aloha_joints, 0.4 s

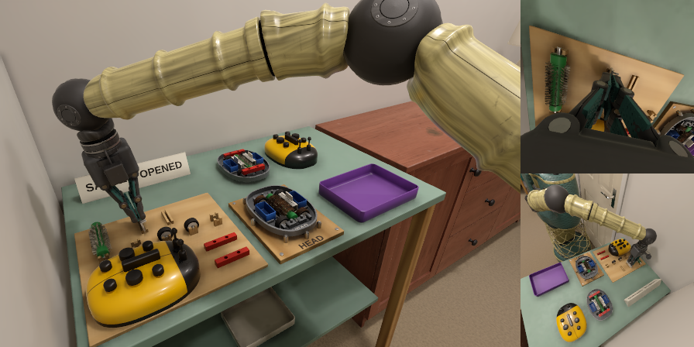R joints 120 5 46 63 -49 -81 53, 906 -6 859, -3 -16 -99, -22 -96 16, 2. Torso joints 410. Camera 336 172 1244, 63 -60 -49, -69 -72 -1
[2.098, 0.090, 0.801, 1.107, -0.855, -1.410, 0.919, 0.02, 0.410]

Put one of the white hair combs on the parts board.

[2.098, 0.126, 0.820, 1.136, -0.839, -1.359, 0.917, 0.00, 0.410]
